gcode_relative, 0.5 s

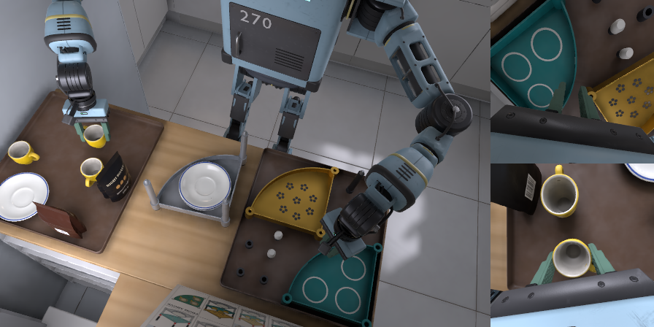R 485 -389 935, 24 11 -97, 42 -91 0, 60. L 547 345 945, 11 -9 -99, -67 -74 -1, 26. Base. Camera 912 201 1931, -46 -13 -88, -37 93 5

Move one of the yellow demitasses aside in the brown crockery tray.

T1 G91 G1 X-9.3 Y17.6 Z-22.6 A-0.2 B-0.2 C-0.1 S50.1
